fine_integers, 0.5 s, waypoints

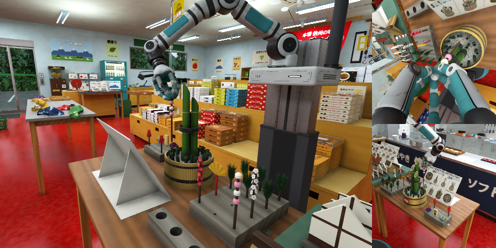R 610 -166 1116, -3 59 -81, -92 -33 -21, 10, tips 0 -12 145, 12 -4 146, 8 11 146, -8 11 145, -12 -4 146. Base. Camera 1084 579 1190, -58 -78 -22, -80 59 2
60998,-16594,111570,-21606,14204,4948,1021,0,-1172,14511,1200,-365,14588,831,1116,14567,-796,1113,14532,-1171,-370,14580,0,0,0

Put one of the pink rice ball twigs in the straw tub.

57524,-17162,108248,-21630,14203,5390,1779,0,1021,12923,-2068,670,11817,-1222,-1635,11882,1195,-1575,11909,1989,737,11864,-42,38,2
